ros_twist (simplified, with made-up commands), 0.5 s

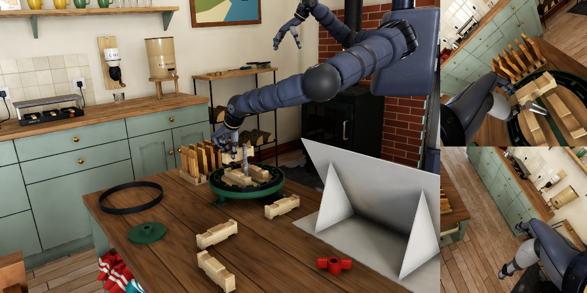R 530 -302 489, 0 0 -100, 100 0 0, 96, tips 15 -12 123, 21 106 124, 4 106 125, -13 107 122, -28 104 102. L 575 323 152, -3 -3 -100, -86 50 1, 20, tips 15 -29 124, 24 -64 125, 6 -64 125, -10 -43 56, -22 -41 51. Base. Camera 62 1389 560, 44 -85 -30, -90 -44 -7

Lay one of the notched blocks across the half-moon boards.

right_twist: {linear: {x: 0.000, y: 0.000, z: 0.000}, angular: {x: 0.00, y: 0.00, z: 0.00}}
right_gripper: {position: 0.096}
right_thumb: {thumb_x: 0.000, thumb_y: 0.000, thumb_z: 0.000}
right_index: {index_x: 0.000, index_y: 0.000, index_z: 0.000}
right_middle: {middle_x: 0.000, middle_y: 0.000, middle_z: 0.000}
right_ring: {ring_x: 0.000, ring_y: 0.000, ring_z: 0.000}
right_little: {little_x: 0.000, little_y: 0.000, little_z: 0.000}
left_twist: {linear: {x: 0.001, y: -0.001, z: -0.025}, angular: {x: 0.00, y: 0.00, z: 0.00}}
left_gripper: {position: 0.006}
left_thumb: {thumb_x: 0.000, thumb_y: 0.000, thumb_z: 0.000}
left_index: {index_x: 0.000, index_y: 0.000, index_z: 0.000}
left_middle: {middle_x: 0.000, middle_y: 0.000, middle_z: 0.000}
left_ring: {ring_x: 0.000, ring_y: 0.000, ring_z: 0.000}
left_little: {little_x: 0.000, little_y: 0.000, little_z: 0.000}
cmd_vel: {linear: {x: 0.000, y: 0.000}, angular: {z: 0.000}}
